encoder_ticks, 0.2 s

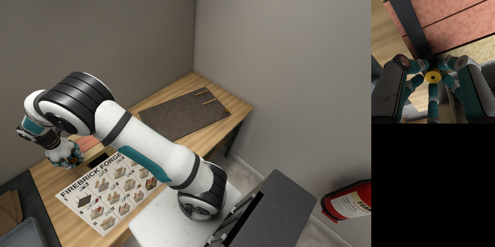R joints -26 42 88 0 50 -168, 599 269 179, 0 0 -100, -97 -24 0, 34, tips 0 -25 146, 24 -8 146, 15 20 147, -15 21 146, -24 -8 147. Torso joints 781. Base. Camera -4 136 899, 43 -43 -79, -70 -71 0
1747,2529,3048,2048,2617,140,34,0,-25,146,24,-8,146,15,20,147,-15,21,146,-24,-8,147,781,0,0,2048

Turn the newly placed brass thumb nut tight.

1747,2530,3046,2047,2619,146,22,0,-19,146,18,-6,146,12,16,147,-11,15,146,-20,-7,147,781,0,0,2048
